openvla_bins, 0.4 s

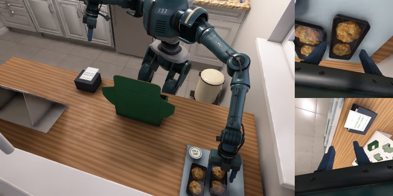R -337 -355 1052, -27 80 54, 29 60 -74, 45. L 304 330 756, -3 90 44, 96 14 -22, 80. Base. Camera 1621, 3 -66 -75

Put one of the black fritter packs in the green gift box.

128 128 128 128 128 128 104 128 135 134 127 128 129 167 128 128 128
